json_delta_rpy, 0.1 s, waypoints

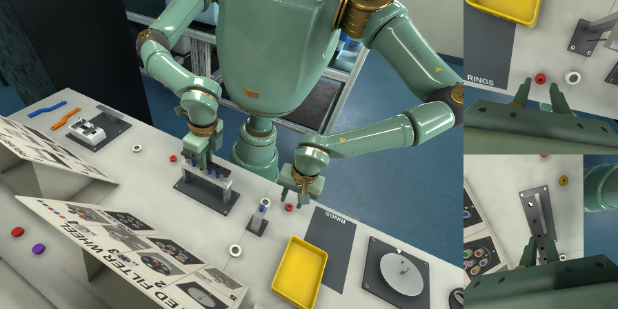R 454 22 146, -1 1 -100, -100 -1 1, 17. L 372 269 45, 1 0 -100, 7 -100 0, 38. Base. Camera 809 280 642, -61 -31 -73, -50 87 5

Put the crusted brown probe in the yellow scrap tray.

{"right": {"position": {"x": 0.0, "y": 0.0, "z": 30.0}, "rotation": {"roll": -0.1, "pitch": -0.2, "yaw": 0.9}, "grip": 0.00}, "left": {"position": {"x": 5.0, "y": -8.7, "z": 50.0}, "rotation": {"roll": 0.3, "pitch": 0.4, "yaw": -11.5}}, "base": {"forward": -0.1, "left": 0.1, "turn_left": 0.0}}
